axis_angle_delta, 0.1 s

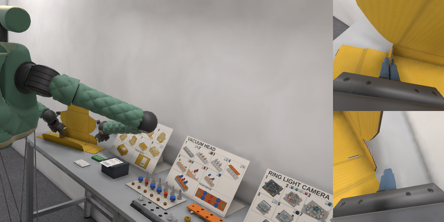R 753 -115 897, 56 48 -67, 83 -30 47, 0. L 690 188 886, 66 2 -75, 4 -100 0, 2. Base. Camera -1050 -1395 1704, 88 40 -25, 43 -89 11

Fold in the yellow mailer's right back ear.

right position: 0.7 3.9 -0.1; rotation: 0.01 -0.80 -0.60 0.8
left position: -0.2 -0.1 -1.1; rotation: 0.03 0.94 -0.33 1.0; gripper: 0.0
